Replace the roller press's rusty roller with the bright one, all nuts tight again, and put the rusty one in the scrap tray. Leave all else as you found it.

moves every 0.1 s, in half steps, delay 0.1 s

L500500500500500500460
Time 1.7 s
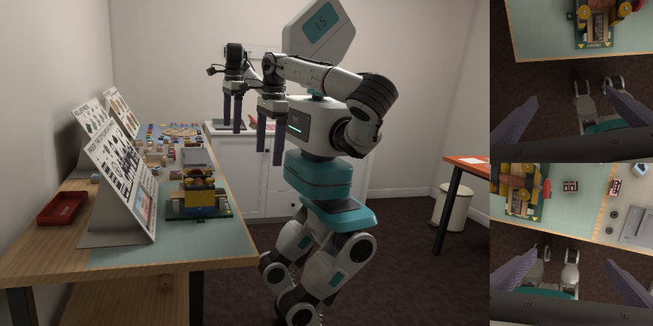C518 R491564546500600500471500596128e493510620 L521571482500600500470500596128e568517425

R508500515 L494502501500518500460
R518500541 L482502499500544500460
R527500571 L471504501500572500500
R537500597 L463508502500592500460e465514506
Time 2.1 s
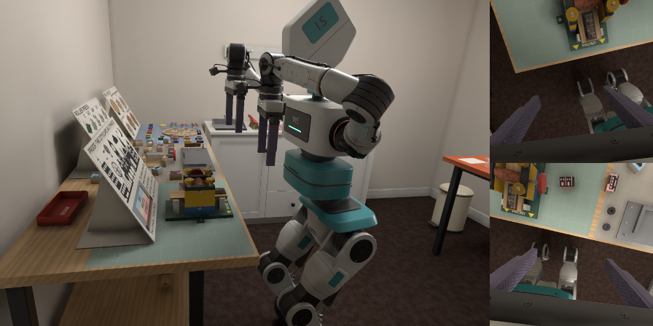C518 R494564552500600500471500596128e494511624 L518571482500600500493500600109e566519425

R545500611 L457508501498604500460e464512508
R546500613 L457506501500608502462
R539500596e543530582 L457508501500608502500
R529498572 L458508499500608502500
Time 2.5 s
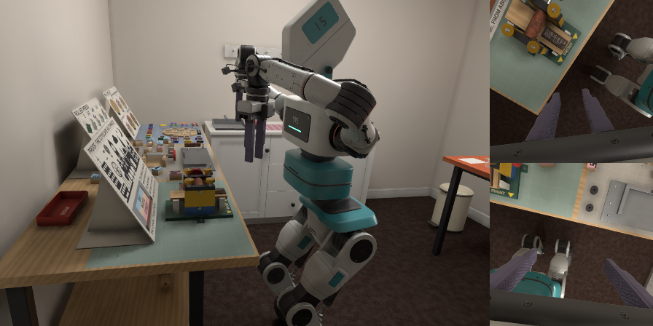C518 R503564576499600499471501596128e501517646 L509573482500600500566500575042e558522426

R517500543 L458508499500608500500
R507500517 L457508501500608500500e468518511
L457508501500608502500e469514513
L460508499500608502500e475506514
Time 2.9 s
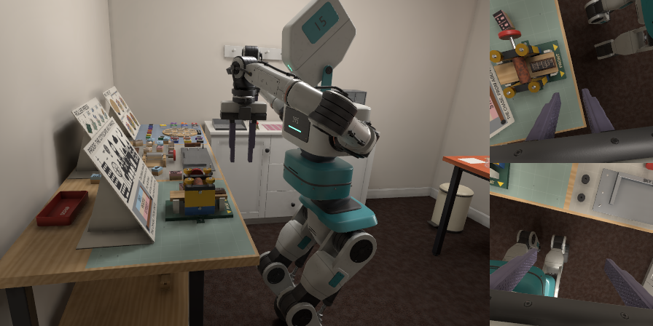C518 R506564583500600499471501596128e506521655 L500575482501600500600499503042e550527429

L460508499500608502500e479498517
L457506501500608502500e477504517
L457508501500608502500e471514518
L457508501500608500500e477504518
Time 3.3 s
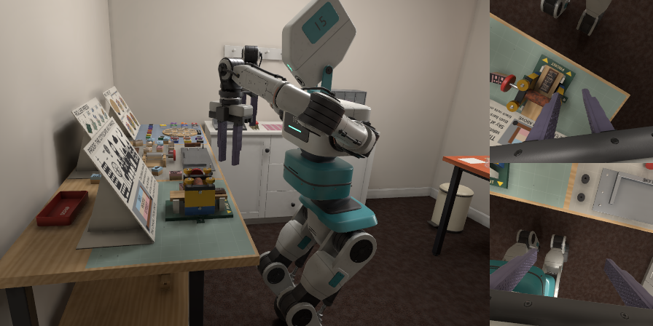C518 R506564583500600500471500596128e506521655 L490577482501600500563500422042e543530433

L458508499500608502500e481498517
L459506501500608502500e477506518
L463508502500594500500e477512517
L471506501500572500500e484508514
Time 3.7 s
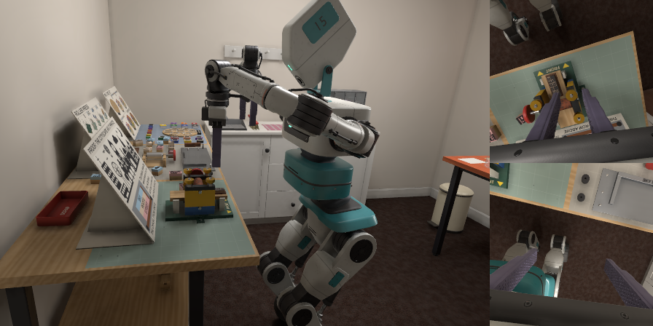C518 R506564583500600500471500596128e506520655 L481578482501600500490500400042e537531438

L482502499500546502500
R500500500 L494502499500520502500
hold
L500500500
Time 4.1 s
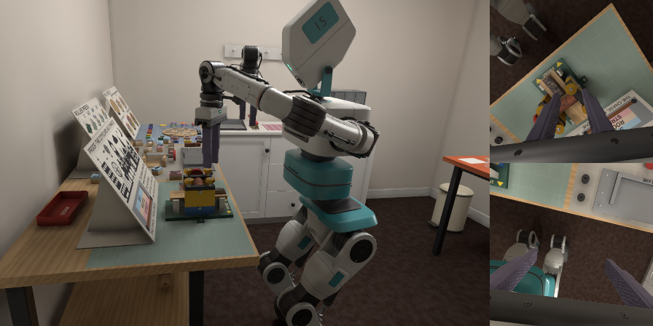C518 R506564583500600500471500596128e506521655 L478579482500600500470500405042e536531439

hold
L500512500
L500530500
L500546500
L500550500
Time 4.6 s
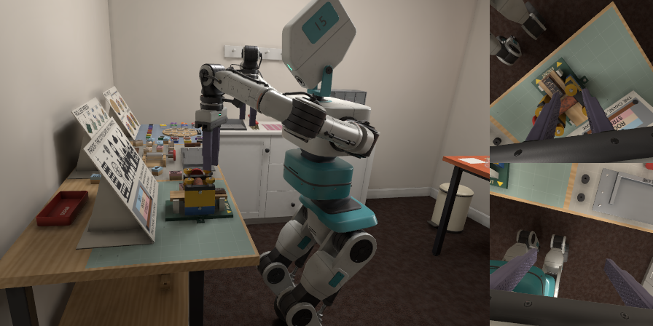C518 R506564583500600500471500596128e506521655 L478582482500600500470500405042e536533438

L500544500
L502534500500500500460
L502520500500500500460
L500508500500500500460
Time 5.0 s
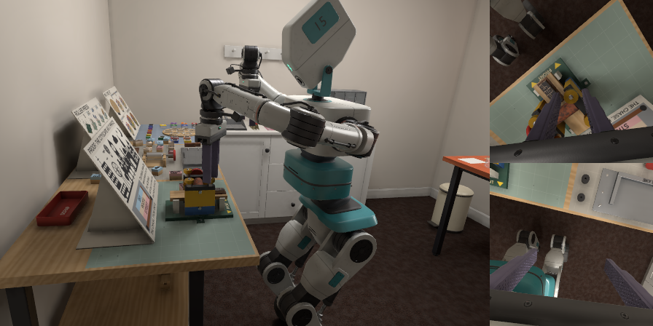C518 R506564583500600500471500596128e506521655 L479592482500600500470500405042e536538436

L498502500500500500467
L498500500
L498500500500478500500
L498500500500446500500e502488502
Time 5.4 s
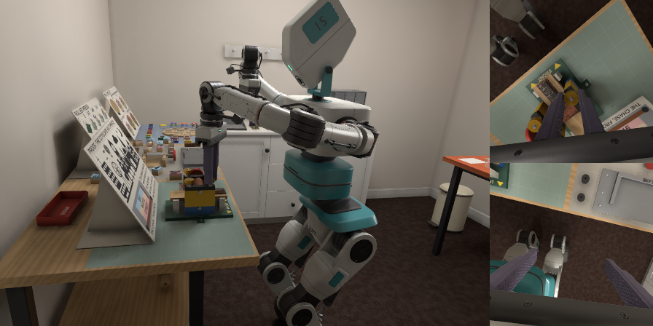C518 R506564583500600500471500596128e506521655 L479592482500600500470500405026e536538436

L500500500500448500500
L500500500500474500500
hold
hold
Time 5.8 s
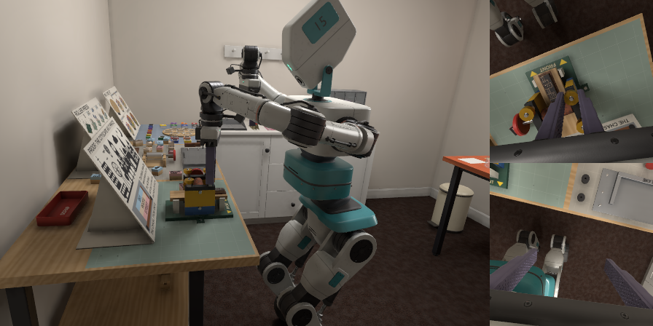C518 R506564583500600500471500596128e506521655 L478592482500600500500500400025e536537436

L500500500500450500500
L500500500500400500500
L500500500500384500500e504486501
L500500500500382500500
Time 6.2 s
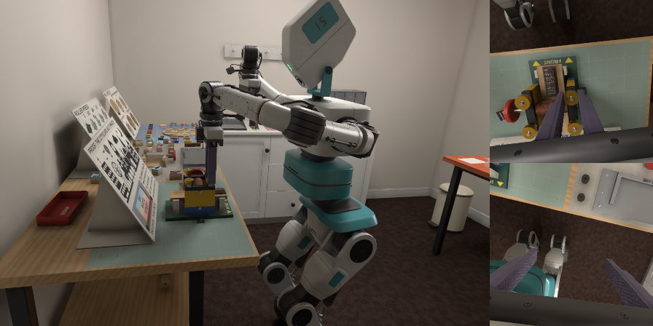C518 R506564583500600500471500596128e506520655 L478592482500600500546500411025e537535436

L500500500500382500500
L500500500500382500500e506484501
L500500500500382500500
L500500500500382500500
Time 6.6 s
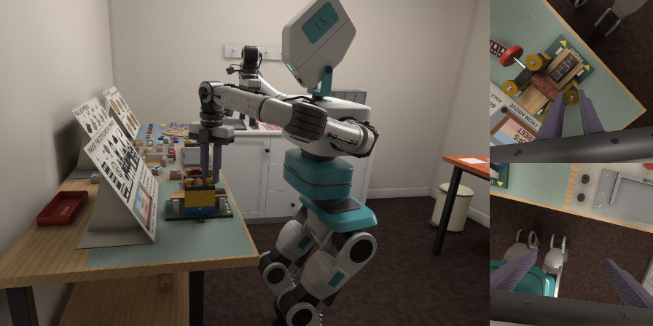C518 R506564583500600500471500596128e506521655 L478592482500600500598500481025e538532437

L500500500500382500500e506482503
L500500500500382500500
L500500500500380500500
L500500500500380500500e503484505
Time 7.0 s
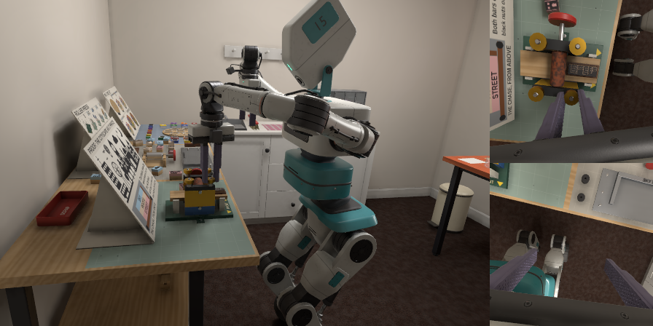C518 R506564583500600500471500596128e506521655 L478592482500600500576500565025e538529437

L500500500500382500500
L500500500500382500500e505480507
L500500500500382500500
L500500500500382500500
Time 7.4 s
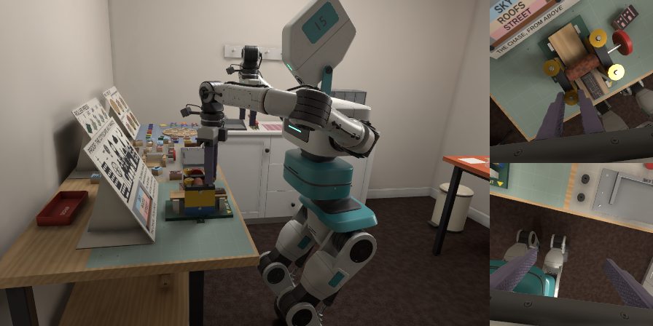C518 R506564583500600500471500596128e506521655 L479592482500600500508500600025e539526438

L500500500500382500500e505478509
L500500500500382500500
L500500500500382500500
L500500500500380500500e504478511
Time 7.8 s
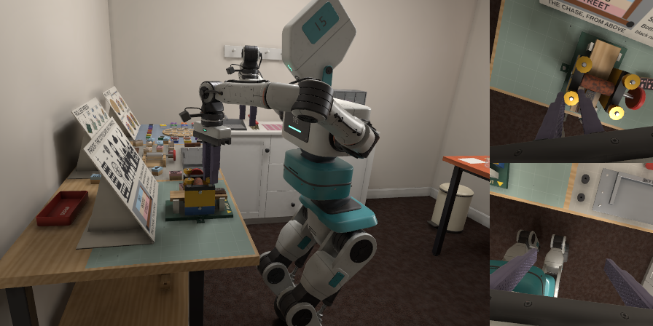C518 R506564583500600500471500596128e506521654 L478592482500600500420500560025e540521440

L500500500500380500500
L500500500500382500500e506476513
L500500500500382500500
L500500500500390500515e506476513
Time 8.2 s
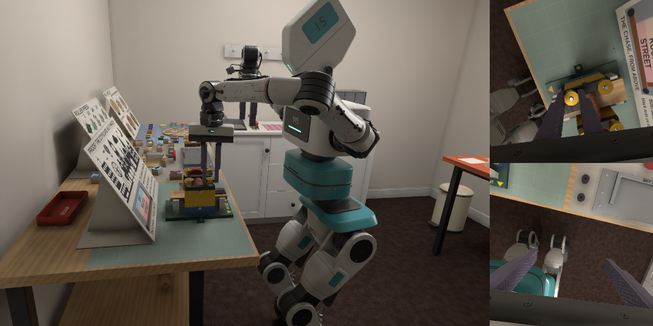C518 R506564583500600500471500596128e506521654 L478592482500600500403500474025e542516443

L500500500500432500500
L500500500500476500500
hold
hold
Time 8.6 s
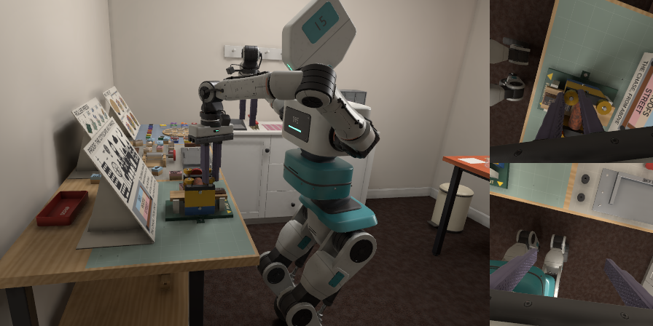C518 R506564583500600500471500596128e506521655 L478592482500600500422500437025e542514444

hold
L500500500500508500500
L500500500500550500500
L500500500500596500500e496518489
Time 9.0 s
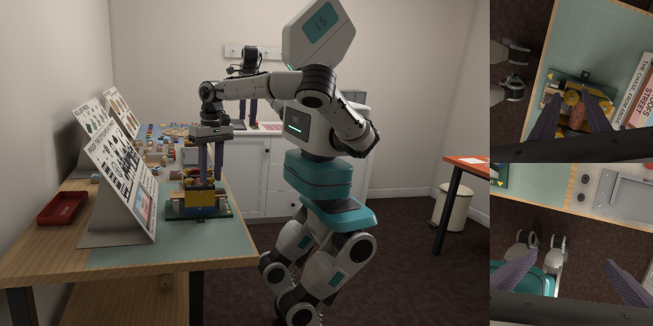C518 R506564583500600500471500596128e506521655 L478592483500600500421500439040e542514444

L500500500500614500500
L500500500500618500500
L500500500500618500500e494522489
L500500498500618500500
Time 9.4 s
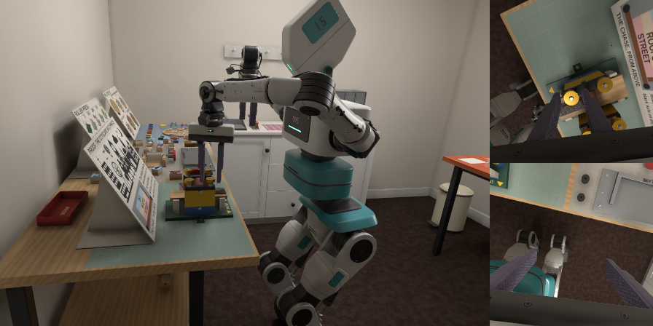C518 R506564583500600500471500596128e506521655 L478592483500600500401500514040e541519441

L500500500500618500500e495518493
L500502500500618500500
L500500502500618500500
L500500498498618500500e495516495
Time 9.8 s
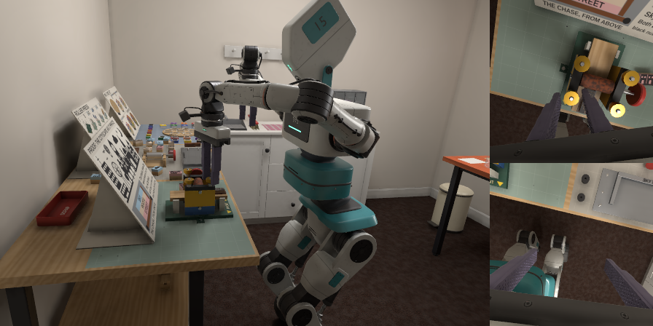C518 R506564583500600500471500596128e506521655 L478592483500600500459500591040e540525438

L500500498498618500500
L500500500500618500500e494514497
L500500500500618500500
L500500500500618500500
